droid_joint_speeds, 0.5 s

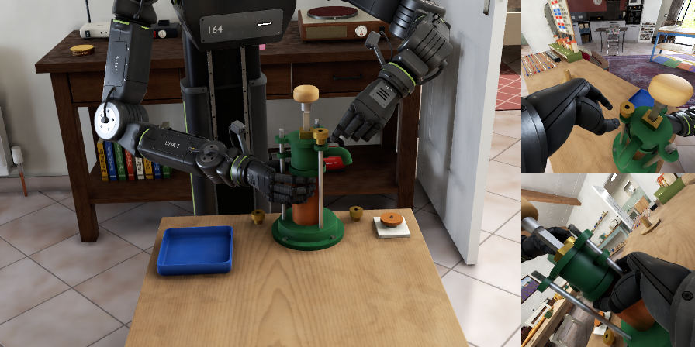R joints 12 20 -37 93 -30 0 143, 543 3 122, 30 96 0, 96 -30 0, 49, tips 13 11 105, 17 73 107, 3 72 105, -10 73 102, -23 74 92. L joints 72 25 -66 62 108 -63 -4, 607 36 223, -40 -47 -79, -75 66 0, 10, tips 13 -23 104, 13 -55 105, 5 -36 62, -8 -34 56, -18 -33 50. Torso joints 719. Base. Camera 1574 -374 649, -87 24 -43, 29 96 -4

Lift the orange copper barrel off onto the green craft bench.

[0.00, 0.00, 0.00, 0.00, 0.00, 0.00, 0.00, 0.58, 0.000, 0.000, 0.000, 0.000, 0.000, 0.000, 0.000, 0.000, 0.000, 0.000, 0.000, 0.000, -0.001, -0.001, 0.000, 0.00, 0.00, 0.00, 0.01, 0.00, 0.00, 0.01, 0.88, 0.000, 0.000, 0.000, 0.000, 0.000, 0.000, 0.000, 0.000, 0.000, 0.000, 0.000, 0.000, 0.000, 0.000, 0.000, 0.000, 0.000, 0.000, 0.000]
